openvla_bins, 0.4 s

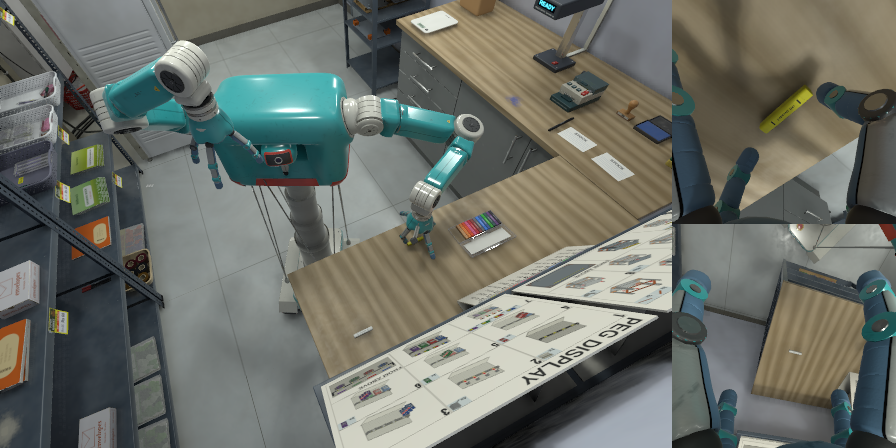R -242 -144 756, 8 55 83, 99 1 -11, 126, tips 0 -73 123, 72 0 123, 0 72 123, -72 0 123. L 269 40 1138, 8 56 82, -91 38 -17, 67, tips 0 41 123, 94 0 110, 0 -40 123, -96 0 109. Base. Camera 1027, -8 -56 -83

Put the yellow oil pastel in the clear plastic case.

128 128 128 128 128 128 255 128 128 128 128 128 128 128 128 128 128 128 128 129 137 144 128 129 130 118 128 124 128 128 128 128 128 132 128 128 128 128 128 128 128
